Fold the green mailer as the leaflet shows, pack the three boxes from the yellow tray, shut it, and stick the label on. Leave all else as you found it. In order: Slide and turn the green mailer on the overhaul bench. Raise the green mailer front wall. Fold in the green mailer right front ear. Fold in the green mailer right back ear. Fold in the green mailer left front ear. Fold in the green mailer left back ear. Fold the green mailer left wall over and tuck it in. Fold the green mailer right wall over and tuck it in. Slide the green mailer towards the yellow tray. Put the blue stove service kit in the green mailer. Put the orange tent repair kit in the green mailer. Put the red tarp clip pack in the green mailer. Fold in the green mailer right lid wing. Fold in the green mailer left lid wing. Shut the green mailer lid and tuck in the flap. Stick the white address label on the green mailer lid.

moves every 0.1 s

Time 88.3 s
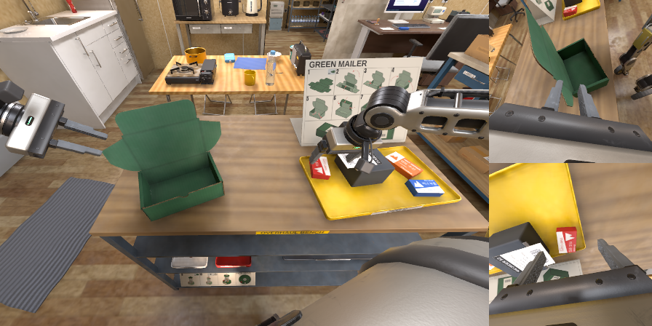C547 R564598343495595531400497493099e618527281 L418573332573564524494541409030e397562254 E476547

R554498496495504499500 L495492506490490474500
R554497496496503499500 L494492507490491475500
R554498496496503499500 L493492508489491475500
R554497495496503499500 L494492508489490474500
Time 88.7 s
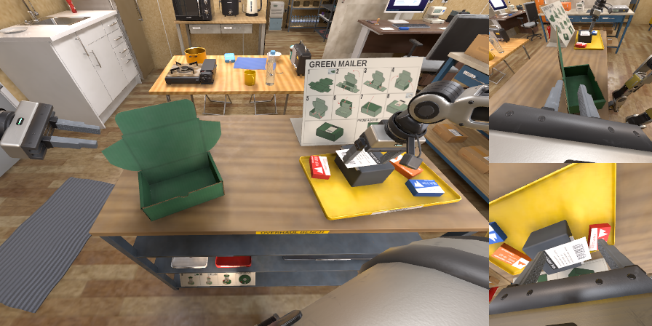C547 R587597341497597525400497498099e621522268 L415569335589536527520523405030e399561257 E476547

R554497495497503499500 L493492509489490474500
R554498495498503498500 L492492510490491475500
R554499494498502498500e501497486 L491490511490491475500
R554500494498502499500e501499488 L490491511490491476500
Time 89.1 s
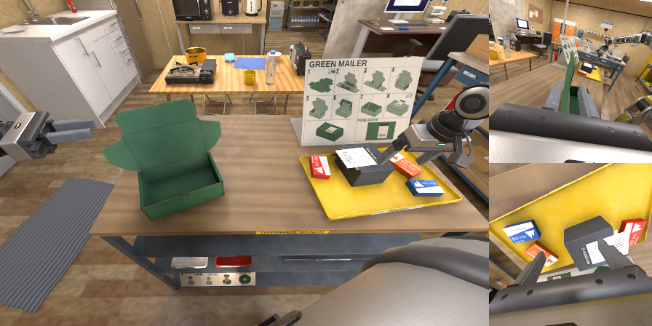C547 R610596338499598521400499501099e622519260 L412565339593507537537497407030e401560259 E476547

R553502493498502500500e501501491 L493494507493494485500
R553504493498502499500e501503494
R553506493e501504499 L500500500
R549509493499501499500
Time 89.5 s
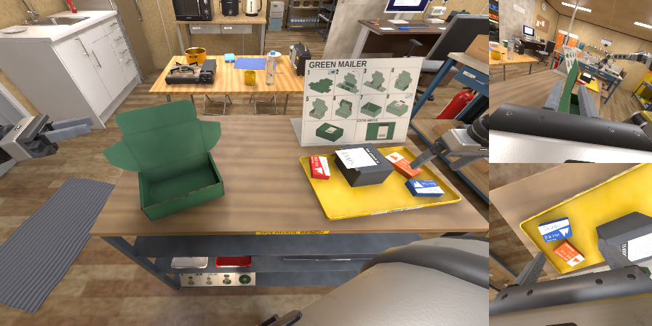C547 R633598335500598519400499504099e623520257 L411564341592500540540489409030e402560260 E476547

R531519495
R511527498
R501520501
hold
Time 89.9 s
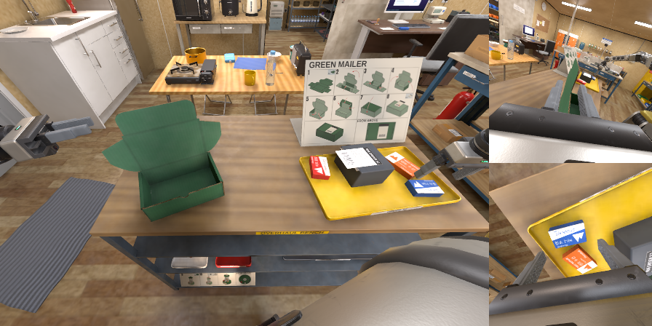C547 R638607334500598519400500504099e623522260 L411565341592501540540489409030e402560260 E476547

R499501499
hold
R500503500
R501515500500499500500
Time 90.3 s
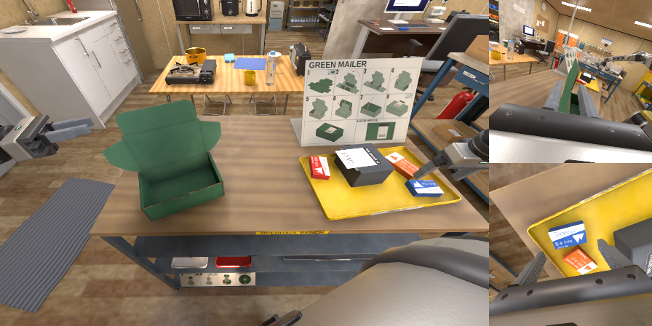C547 R638608334501598519400500504099e623522260 L411565341592501540540490409030e402560260 E476547

R502529500500498500500
R502532500
R501527500
R500518500
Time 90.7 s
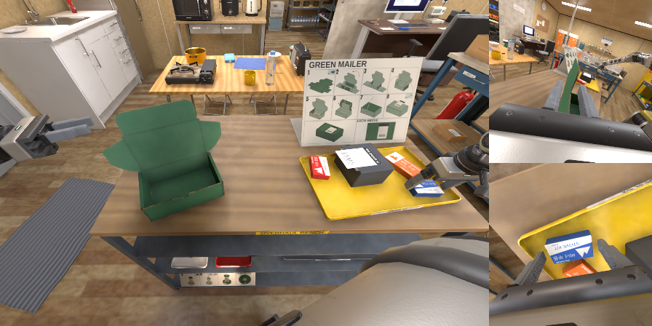C547 R639620334500598519400500502099e622525266 L411565341592501540540490409030e402560260 E476547

R500510500
hold
hold
R499500500500500500460
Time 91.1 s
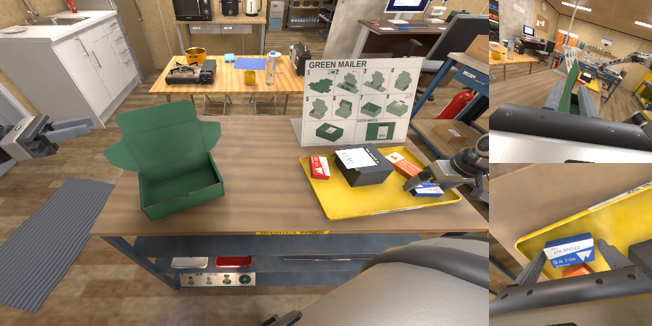C547 R639622334500598519400500502099e622526267 L411565341592501540540490409030e402560260 E476547

R500500500500500500460
R500500500500500500460
R500500500500500500490
R500500500500499500490
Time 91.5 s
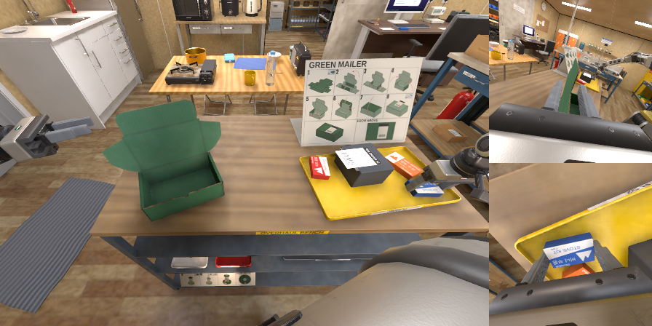C547 R639622334500598519400500502079e622526267 L411565341592501540540490409030e402560260 E476547

R500500500500500500490
R500499500500500500500
R500494500
R500486500
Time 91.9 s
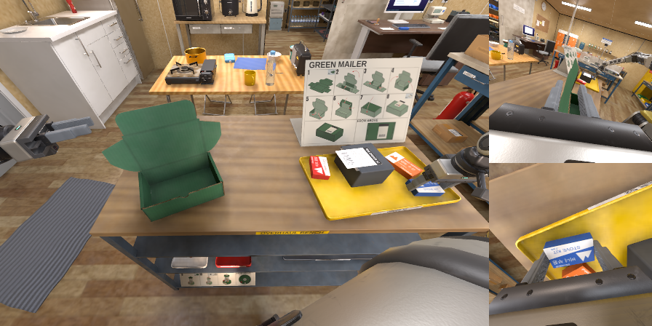C547 R639620334500598519400500502079e622526267 L411565341592501540540490409030e402560260 E476547

R500471500
R500460500
R500471500
R500489500
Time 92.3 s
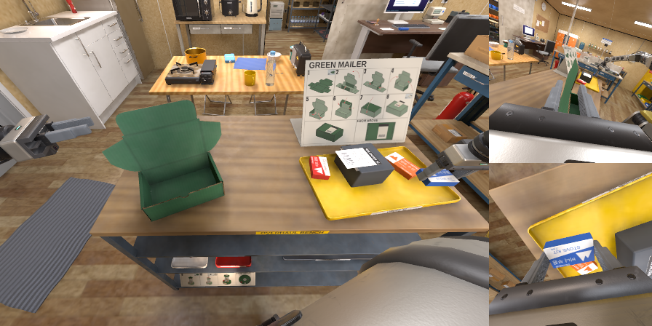C547 R639608334500598519400500502079e623522261 L411565341592500540540490409030e402560260 E476547

hold
hold
R477495497500498500500e500497490
R454489495500496500500e500493486
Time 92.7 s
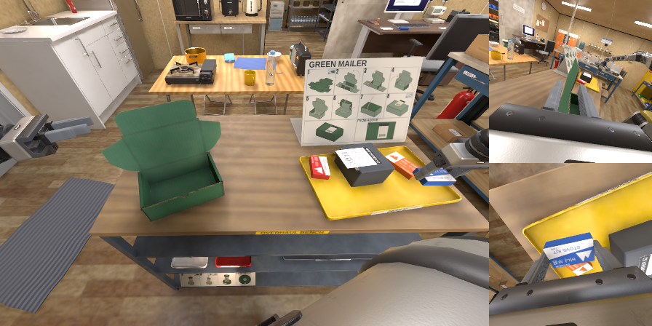C547 R632606333500598519400500500079e622521259 L411564341592501540540490409030e401559260 E476547

R443486494500495500500e500493488
R443487494499494501500
R444490496500494501500
R444492496500494501500
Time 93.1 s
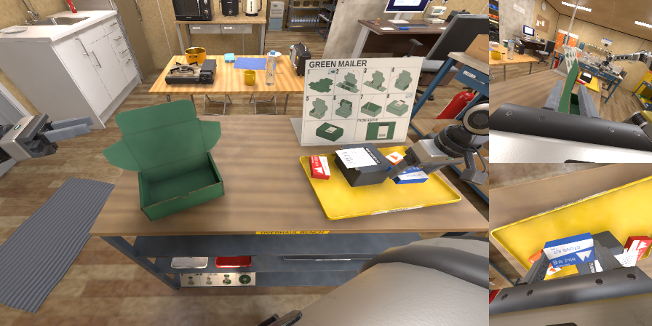C547 R608601331498598519400500492079e622518256 L411564341592501540540490409030e402560260 E476547

R442493497499493501500
R442494498499493501500
R442496500500493500500
R443498500500493500500
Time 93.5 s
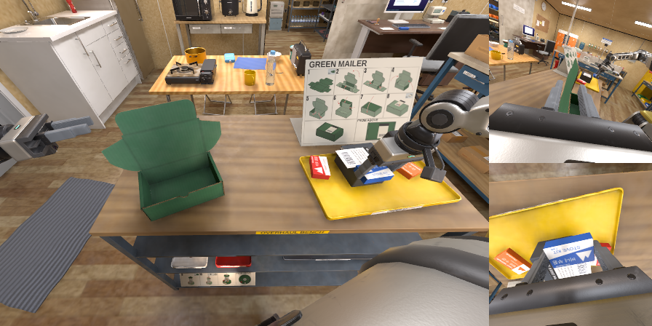C547 R583599331496598518402500481079e622519262 L411564341592501540540490409030e402560260 E476547

R443499501500494501500
R443500502500494501500
R442501502500494501500
R442502502500495500500
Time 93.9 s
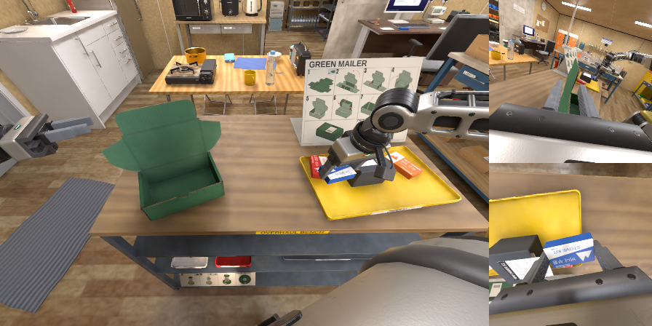C547 R559599332494598518404499473079e619526278 L411564341592501540540490409030e402560260 E476547

R443501502500495500500
R443501503500495501500
R443501502500496501500e468520546
R443501501500497500500e461518546
